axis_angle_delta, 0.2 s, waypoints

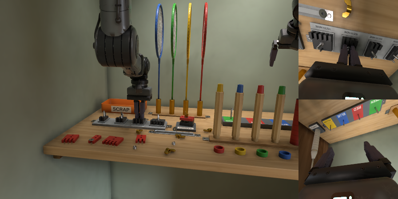R 460 -256 268, 57 -8 -82, 16 99 2, 94. L 442 287 37, 0 0 -100, 0 100 0, 11. Base. Camera -450 80 318, 96 18 -22, 19 -98 1

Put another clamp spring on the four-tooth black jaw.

left position: 0.0 0.0 0.0; rotation: -0.16 -0.97 0.18 0.1; gripper: 2.6
base: 0.0 0.0 0.0
